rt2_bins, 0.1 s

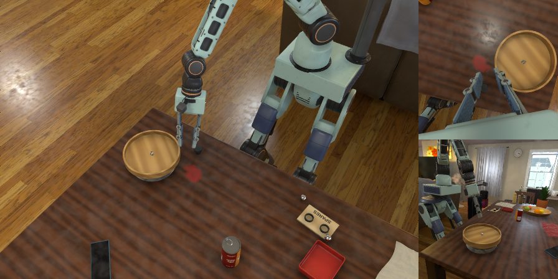R 515 -198 125, 29 8 -95, 51 -86 8, 34. Camera 1171 373 1147, -52 -38 -76, -58 81 -1

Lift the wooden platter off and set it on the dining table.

0 136 128 128 133 121 115 192
